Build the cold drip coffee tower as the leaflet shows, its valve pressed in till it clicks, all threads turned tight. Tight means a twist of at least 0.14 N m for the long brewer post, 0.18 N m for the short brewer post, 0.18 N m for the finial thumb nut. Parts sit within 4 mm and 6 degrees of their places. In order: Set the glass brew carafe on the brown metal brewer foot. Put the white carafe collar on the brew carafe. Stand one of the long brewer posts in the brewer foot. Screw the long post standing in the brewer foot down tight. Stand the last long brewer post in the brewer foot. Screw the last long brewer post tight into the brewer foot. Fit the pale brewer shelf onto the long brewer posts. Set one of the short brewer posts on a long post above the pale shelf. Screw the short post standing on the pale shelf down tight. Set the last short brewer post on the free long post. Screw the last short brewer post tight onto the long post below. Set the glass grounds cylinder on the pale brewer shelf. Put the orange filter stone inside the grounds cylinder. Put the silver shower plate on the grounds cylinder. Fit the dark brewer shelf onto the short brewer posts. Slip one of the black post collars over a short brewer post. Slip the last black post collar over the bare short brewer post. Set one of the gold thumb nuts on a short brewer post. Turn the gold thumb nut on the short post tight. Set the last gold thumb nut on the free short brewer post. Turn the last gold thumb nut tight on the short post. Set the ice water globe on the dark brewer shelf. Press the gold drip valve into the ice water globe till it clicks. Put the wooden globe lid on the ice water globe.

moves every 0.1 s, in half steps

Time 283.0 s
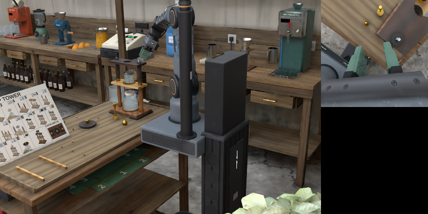C520 R473617762454588489476499597036e522556688

R525490467511424468500
R524490469515426469500
R526490470519426471500
R525488472524426473500
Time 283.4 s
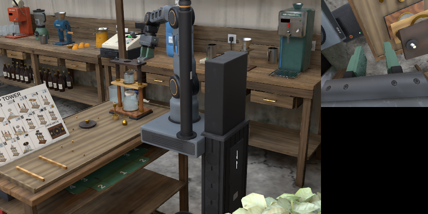C520 R478615755483597484429499570036e522556688

R526486470526428479500
R526486470527432483500
R522488473523442488500
R517490479517460492500
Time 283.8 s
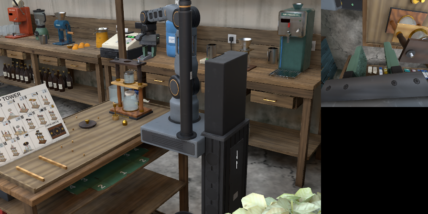C520 R483612749499600498405500530036e526556679

R512492488510478498500
R504496495503492499500
hold
hold
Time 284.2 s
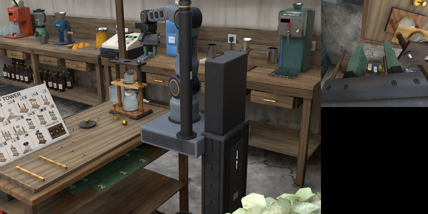C520 R484611748500600500403500524036e528556676

hold
B499500500
B493500498
B481500495
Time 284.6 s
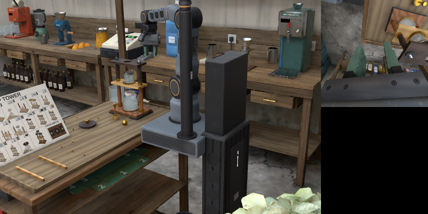C520 R485612747500600500403500525036e529556676

B466500491
B454501488
B445501486
B440501485
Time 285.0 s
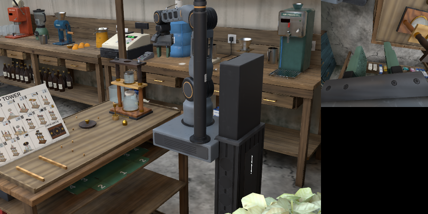C520 R504611737500600500404500528036e543556665

B437501486
B438501485
B444501487
B453501489
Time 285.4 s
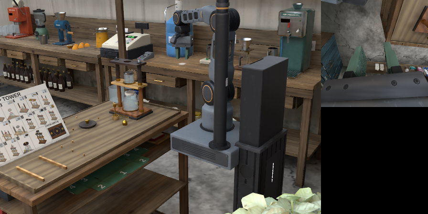C520 R525611724500600500405500532036e563556649

B464500493
B477500496
hold
B499500495
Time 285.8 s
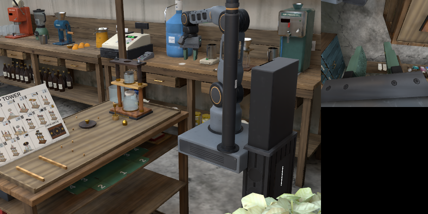C520 R534611717500600500406500533036e572556642

B501500490
B501500483
B501500476
B500500469
